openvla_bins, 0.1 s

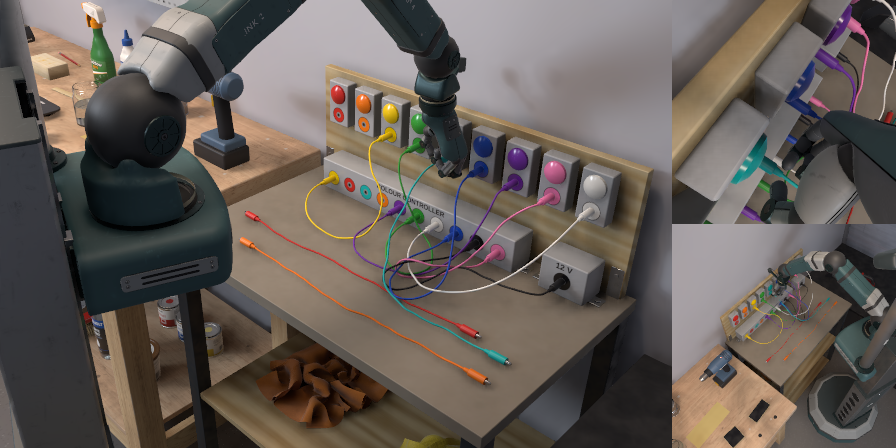R 184 -116 1444, -28 39 88, 54 82 -19, 8, tips 18 31 106, 18 63 108, 6 44 74. Base. Camera 1656, -1 -86 -51

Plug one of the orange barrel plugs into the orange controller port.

126 125 111 128 125 122 21 128 128 128 128 128 128 128 128 128 128 128 128
